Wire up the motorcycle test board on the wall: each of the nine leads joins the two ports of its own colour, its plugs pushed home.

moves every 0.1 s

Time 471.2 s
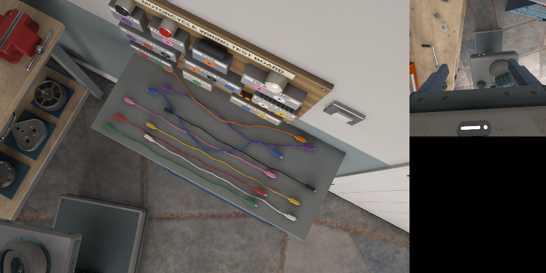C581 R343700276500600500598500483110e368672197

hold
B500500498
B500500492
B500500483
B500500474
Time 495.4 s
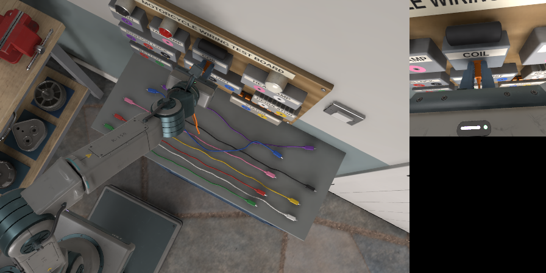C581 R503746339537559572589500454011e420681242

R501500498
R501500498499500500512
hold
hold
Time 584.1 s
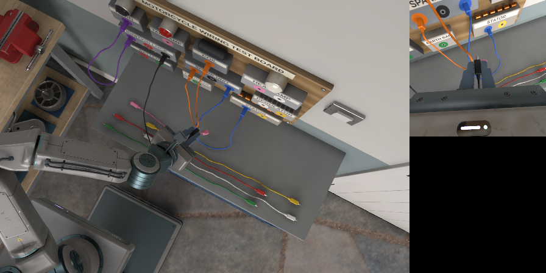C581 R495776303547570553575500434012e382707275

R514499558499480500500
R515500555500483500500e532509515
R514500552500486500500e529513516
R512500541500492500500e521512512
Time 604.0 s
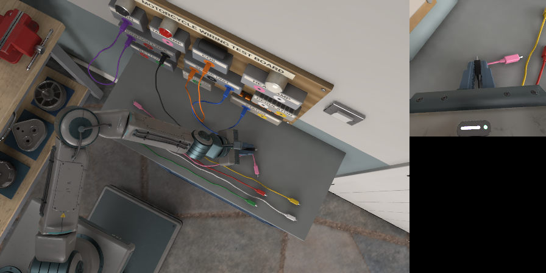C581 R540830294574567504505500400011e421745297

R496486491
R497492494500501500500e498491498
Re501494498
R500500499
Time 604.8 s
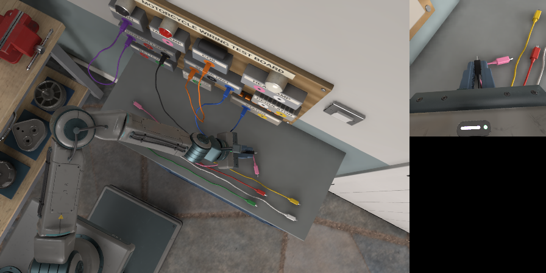C581 R539826291574567503504500400011e420742296

R500500501
hold
R499495500
R499488499
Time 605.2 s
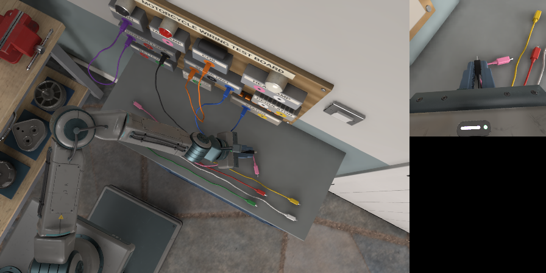C581 R539825291574567503504500400011e420741296

R495478491500497500500e492486497
R489469479500493500500e481492500
R482463471500489500500e476494501
R478460468500486500500e480490498
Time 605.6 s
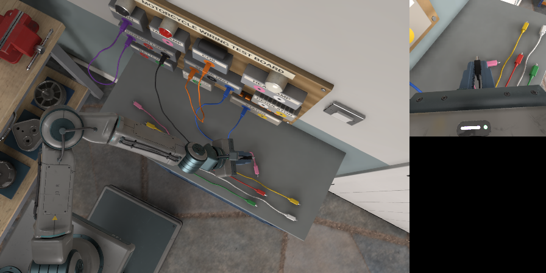C581 R536816286574567508511500401011e413737295

R474460473500484500500e481482495
R468460480500483500500e481474490
R461461492500483500500
R457463502500483500500
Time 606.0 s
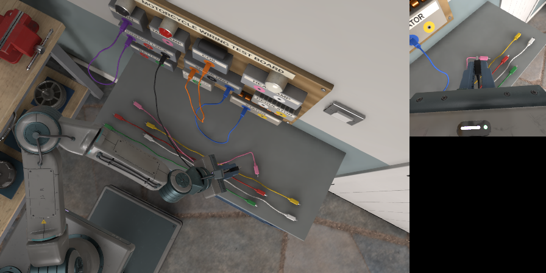C581 R522796276569567527537500407011e404727291

R455466511500482500500
R454467516500482500500
R458469525500482500500
R464473536500482501500
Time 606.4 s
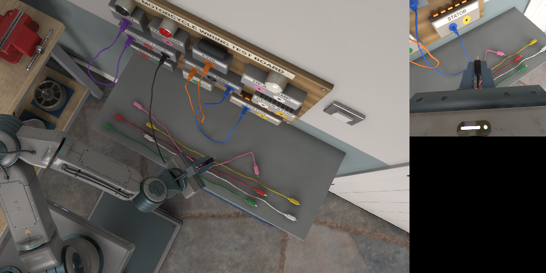C581 R503782282561566544559500419011e388714282

R478480548500482501500
R492488556500482500500
R503495559500482500500
R508499559500483500500e522506510
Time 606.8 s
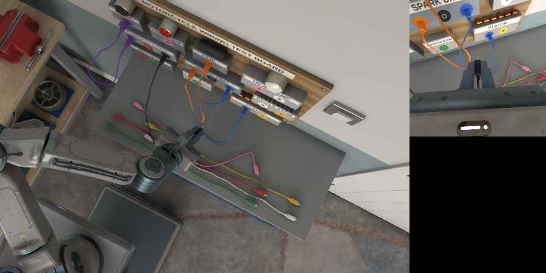C581 R497776304547567558578500437011e386710278

R510500557501484500500e524510513
R509500556501486499500e522512512
R508500546501491499500e516510509
R505500532500496500500e509508507
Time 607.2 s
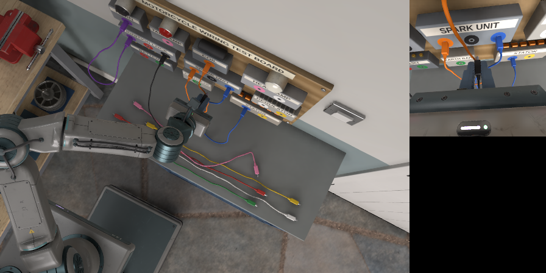C581 R501776326535566566588500453011e394714283

R503499517
hold
hold
hold
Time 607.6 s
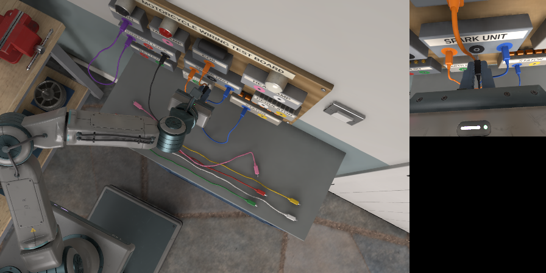C581 R501776330534566567589500454011e395715284

hold
hold
R503501498
R506501495
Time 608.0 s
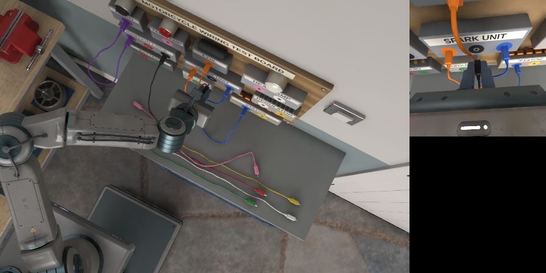C581 R501776330535566567589500454011e396715284

R509501493
R510501492
R510501492
R510501492
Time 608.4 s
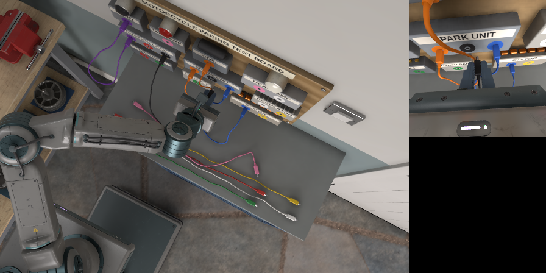C581 R505777327534566567589500454011e400715285

R506501495
R501501499
R495501504
R491500507
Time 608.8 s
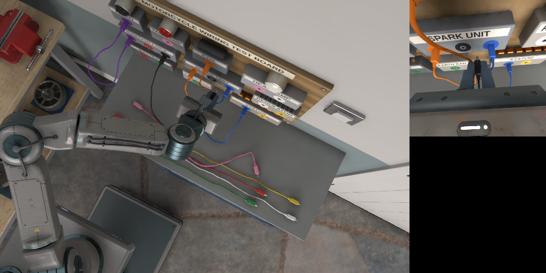C581 R506777326534566567589500454011e401715285

R489500508
R490500508e490503501
R491500507
R493500506
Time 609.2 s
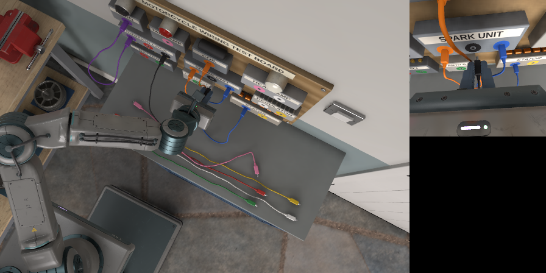C581 R502777330535566567589500454011e396716285

R496499503
hold
R500500500
hold
R500500501
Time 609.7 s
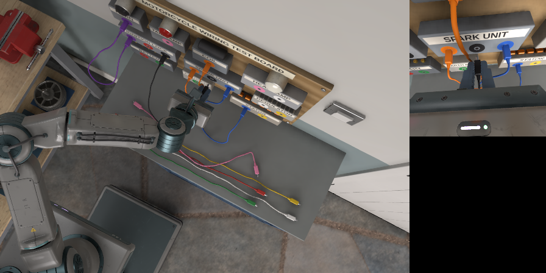C581 R501777330534566567589500454011e395716284

R503500504
R505500508
R506500509
R505500509
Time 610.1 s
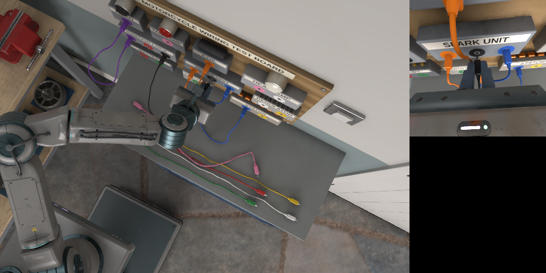C581 R502777333535566566589500454011e397717285

R504500509501499500500
R503501510502499499500
R503500510
R503500511
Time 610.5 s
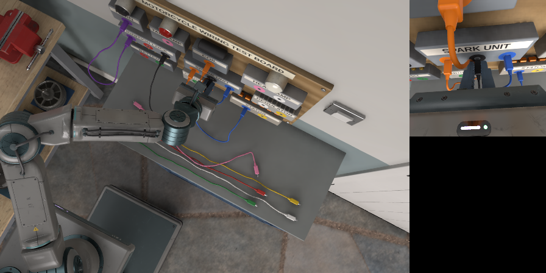C581 R504777335535565567589500454011e398718286

R505501515502499499500
R505501517e504509505
R504501515
hold
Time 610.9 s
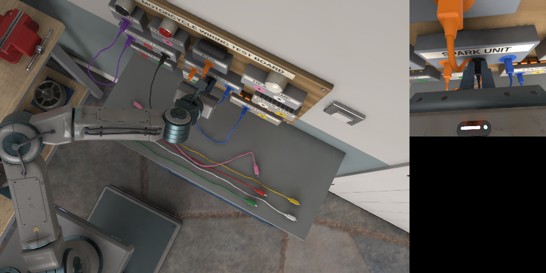C581 R504777337534566567589500454011e399719287

hold
R503501514
hold
hold
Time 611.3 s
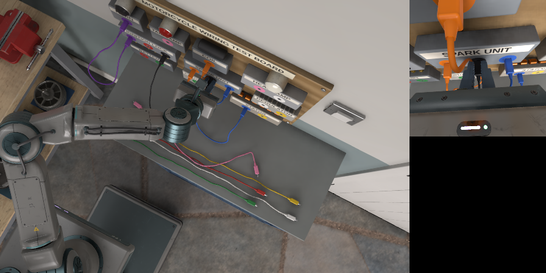C581 R504777337535566567589500454011e399719287

hold
R501500507501500500500
R500499501500500500500
R499499499500500500500
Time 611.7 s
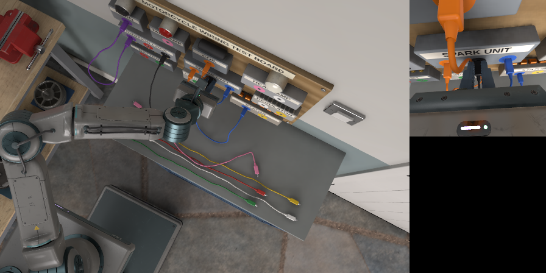C581 R504777337535566567589500454011e399718286

hold
R499499500
R500499499
R500499499500500501512
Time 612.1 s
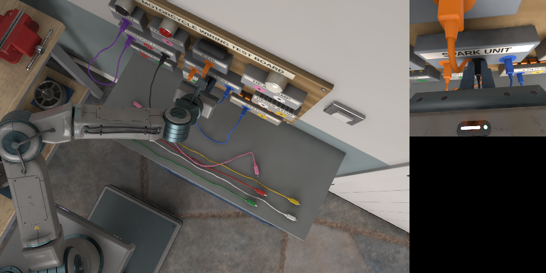C581 R504777337535566567589500454011e399718286

hold
hold
hold
hold
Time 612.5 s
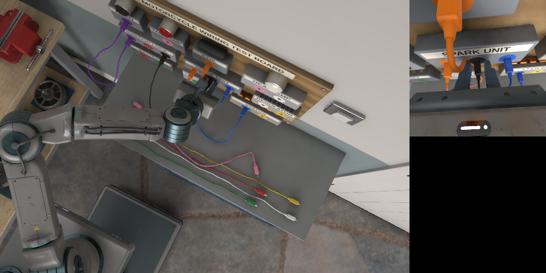C581 R504777336534566567589500454023e399718286

R497497494
R492493486
R485491472500498500500e487486490
R479493460500495500500e487481486
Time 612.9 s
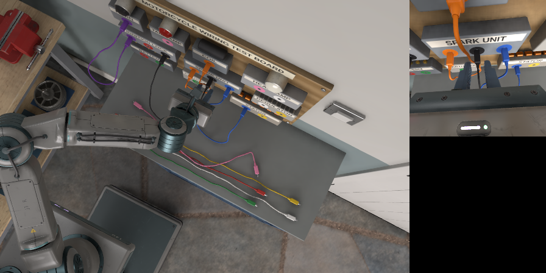C581 R500774328533566567590500456023e396715284

R475496453500491500500e492477483
R472499450499486500500e499475481
R471500449499483500500e506476480
R470502450499483501500e509477480
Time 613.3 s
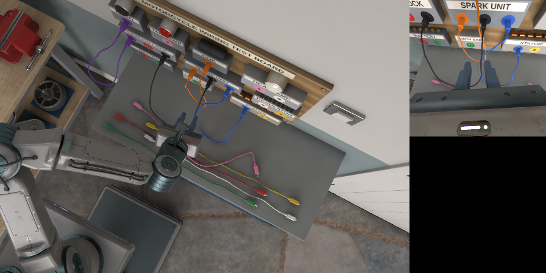C581 R490773310522566572596500471023e395705276

R465507455499483501500e508481483
R460515463499482500506e506486487
R457526482499482500500e504496496
R457535501499482500500e502506506
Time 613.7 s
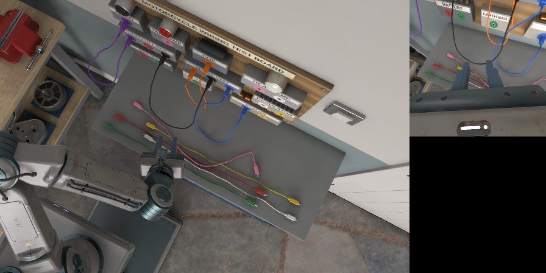C581 R475779295504566575600500495029e397699271

R459540516499482501500e500514514
R461540523499483501500e499519518
R463539525500483500500e498522519
R463539525500483500500e496525520
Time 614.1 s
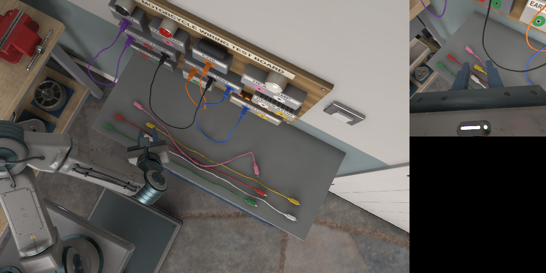C581 R458795303485566573598500520029e396706278

R464540525499483500500e495527520
R465539526499483500500e493529519
R470538530500483500500e495531519
R477536535500483500500e498532519
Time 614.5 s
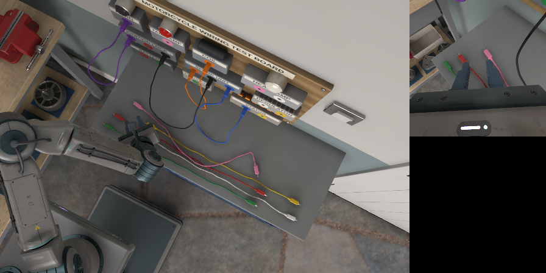C581 R442814316465567566589500546029e394719286

R489529541500486500500e503530517
R501522543500489500500e508527515
R508513534
R509506522500498500500
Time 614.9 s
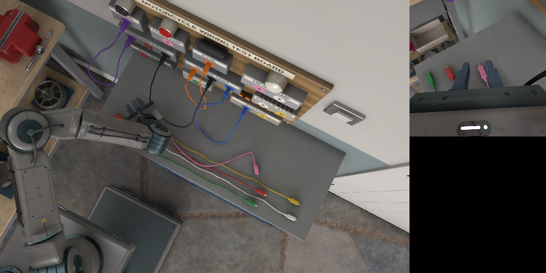C581 R441822331457567560581500558029e396730292

R506501510
hold
R501499500
hold
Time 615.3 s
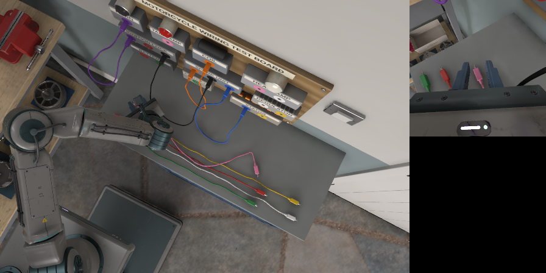C581 R443822333457567561581500558029e397731293

hold
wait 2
R500505499
R499511498500501500500
R499517498500502500500
